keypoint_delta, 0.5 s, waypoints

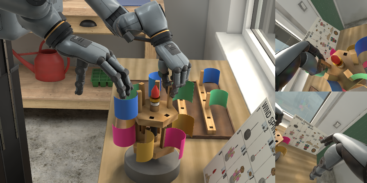R -70 433 832, 21 98 -7, 93 -22 -29, 96, tips 17 -13 122, 29 106 123, 6 107 125, -18 107 121. L 107 553 1055, 4 100 -4, -66 5 75, 0, tips 16 -35 123, 24 -56 125, 6 -45 63, -14 -43 56. Base. Camera 812, 1 47 88, 100 -2 0

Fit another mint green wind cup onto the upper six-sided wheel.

R500500500t500500500i500500500m500500500r500500500 L495500506501500501505499506t505482493i499518492m500500500r500500500 B500500500
